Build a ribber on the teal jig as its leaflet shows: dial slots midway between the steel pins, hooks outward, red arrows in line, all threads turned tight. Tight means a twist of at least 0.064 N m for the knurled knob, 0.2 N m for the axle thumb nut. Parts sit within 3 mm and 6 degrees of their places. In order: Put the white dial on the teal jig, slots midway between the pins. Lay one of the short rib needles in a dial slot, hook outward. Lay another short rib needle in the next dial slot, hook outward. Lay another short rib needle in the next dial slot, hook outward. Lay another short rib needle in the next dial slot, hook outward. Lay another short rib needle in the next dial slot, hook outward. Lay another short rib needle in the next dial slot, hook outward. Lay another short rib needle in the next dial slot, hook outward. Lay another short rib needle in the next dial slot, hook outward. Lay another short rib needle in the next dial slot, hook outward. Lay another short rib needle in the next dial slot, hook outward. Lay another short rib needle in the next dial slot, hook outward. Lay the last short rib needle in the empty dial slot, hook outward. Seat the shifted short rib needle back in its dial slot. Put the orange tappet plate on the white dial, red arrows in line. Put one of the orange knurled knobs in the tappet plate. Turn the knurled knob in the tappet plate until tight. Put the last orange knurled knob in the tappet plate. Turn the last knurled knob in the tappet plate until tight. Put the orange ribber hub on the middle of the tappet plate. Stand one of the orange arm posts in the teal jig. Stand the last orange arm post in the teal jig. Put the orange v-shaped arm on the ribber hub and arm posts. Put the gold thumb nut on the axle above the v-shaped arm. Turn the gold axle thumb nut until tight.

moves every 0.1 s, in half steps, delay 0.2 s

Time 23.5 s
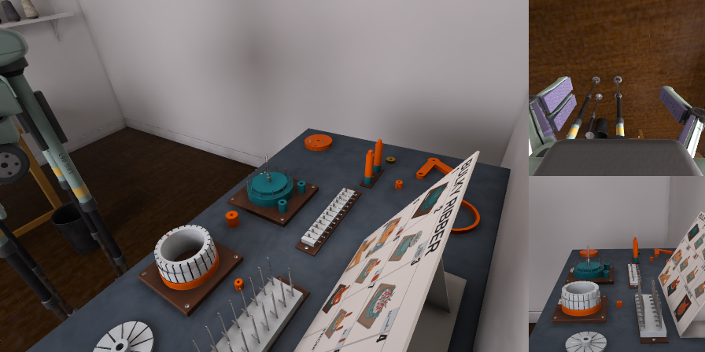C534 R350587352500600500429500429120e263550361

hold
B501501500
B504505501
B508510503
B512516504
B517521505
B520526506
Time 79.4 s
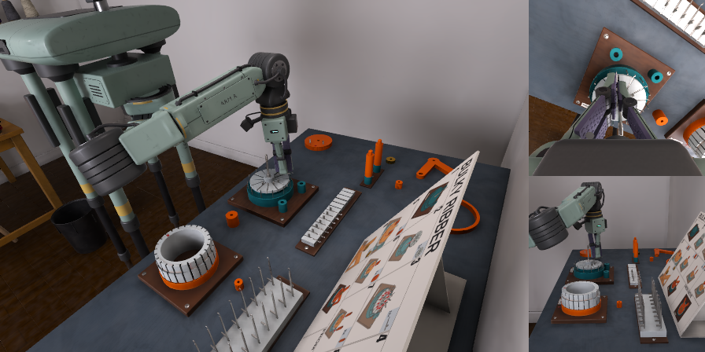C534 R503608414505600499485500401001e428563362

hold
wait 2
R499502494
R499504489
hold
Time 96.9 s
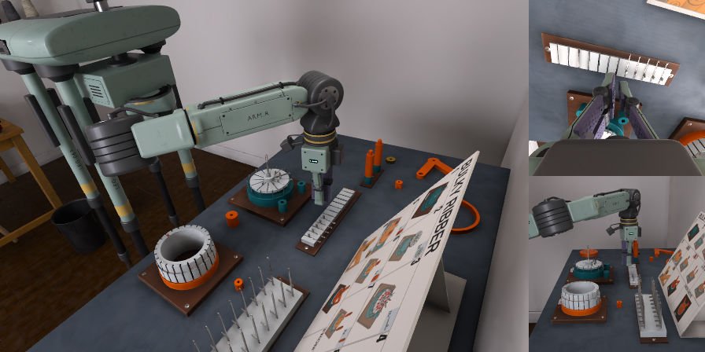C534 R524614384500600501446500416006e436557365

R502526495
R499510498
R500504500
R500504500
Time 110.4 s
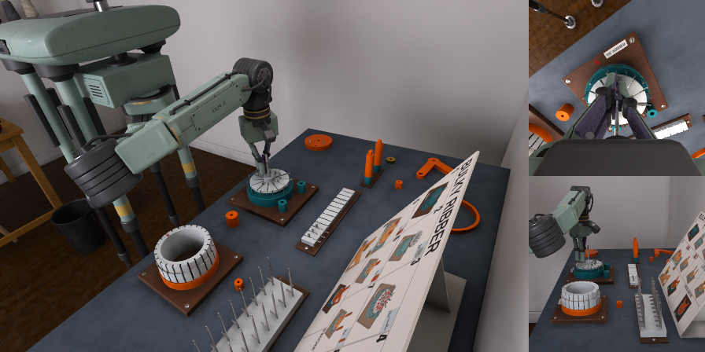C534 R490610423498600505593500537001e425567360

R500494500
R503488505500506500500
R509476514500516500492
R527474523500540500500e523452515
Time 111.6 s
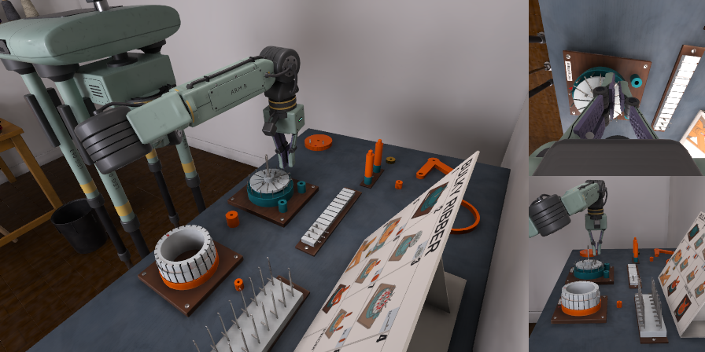C534 R508605415502600504575501434006e430554364

R527522409496598502500
R526520412497598504500e498508496
R526520407499600503500e504518494
R526524412499596503500e507512496
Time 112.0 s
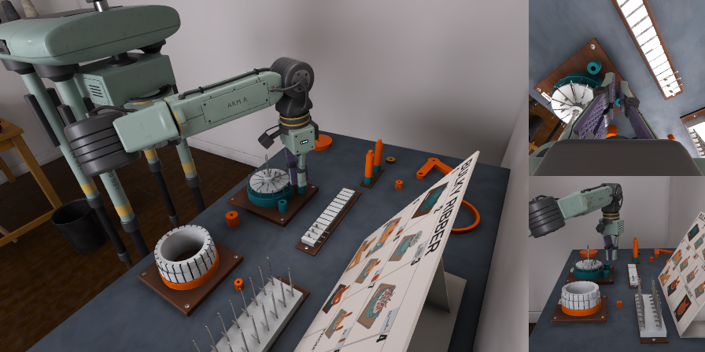C534 R514608396502600501514500401006e428555364

R524526417499590503500e509502500
R520532437499570503500e509504500
R513540463500540500500e505512497
R505538487499516498500
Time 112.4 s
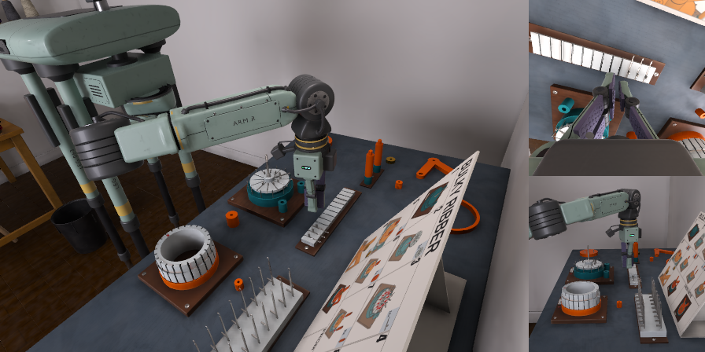C534 R519613378500600500449500414006e430557363

R501522497
R498510501
R500506500
hold
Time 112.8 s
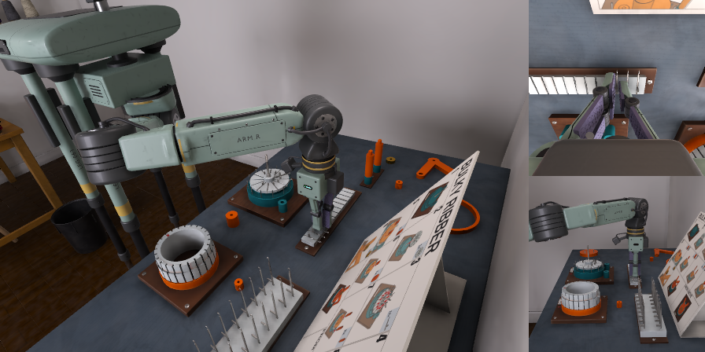C534 R520620375500600500439500421006e430559363

hold
R501500502
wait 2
R500500500500500500494
hold
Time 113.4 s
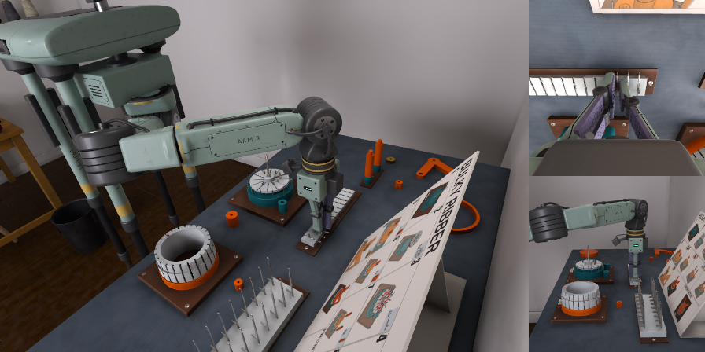C534 R520620375500600500439500420006e430559363

hold
hold
hold
hold
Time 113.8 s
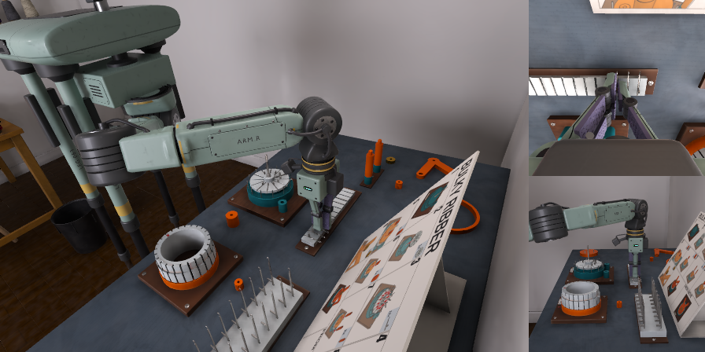C534 R520620375500600500439500421001e430559363

hold
hold
R500498500
R500496500
R500490500
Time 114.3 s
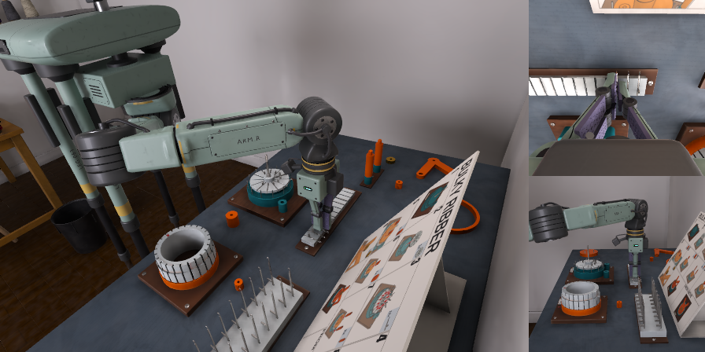C534 R520620375500600500439500421001e430559363

R500484500
R497472504500494500500
R493456508500486500500
R482450522501464502500e489480505
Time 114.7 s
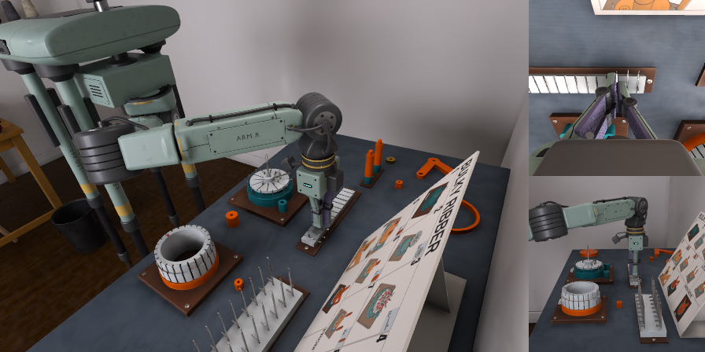C534 R520617375501600500441500420001e430558363

R466458541501432502500e480488501
R457468554500408500500e473504495
R452472557500400500500e472512493
R448480554501400502500e472516493
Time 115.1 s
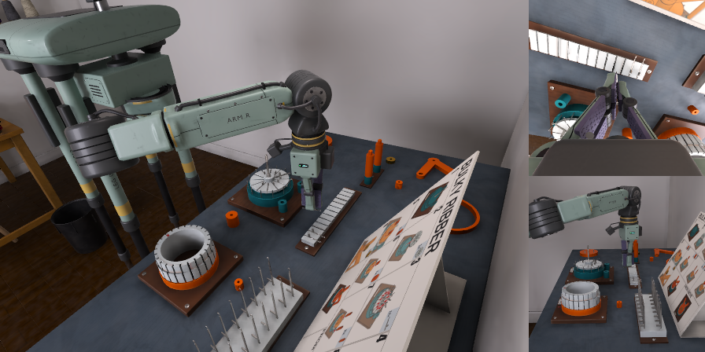C534 R515608381500600500472500404001e427556364

R440488549501396502500e466526490
R433494541501398502500e463532489
R429498537501396502500e449512496
R425502534501398502500e447506501
